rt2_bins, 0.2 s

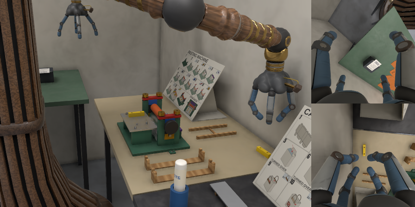R 788 -457 164, 8 1 -100, -77 64 -5, 43, tips 0 -32 179, 31 0 179, 0 31 178, -31 0 178. L 204 660 320, 0 0 -100, 0 -100 0, 195, tips 0 110 179, 110 0 179, 0 -110 179, -110 0 179. Base. Camera 51 -1338 605, 30 89 -35, 95 -31 2

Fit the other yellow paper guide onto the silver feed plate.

0 130 127 127 128 128 128 198 128 128 128 128 128 128 128 128 128 128 128 128 128 128 128 128 128 128 0 128 128 128 128 128 128 128 128 128 128 128 128 128 128 128
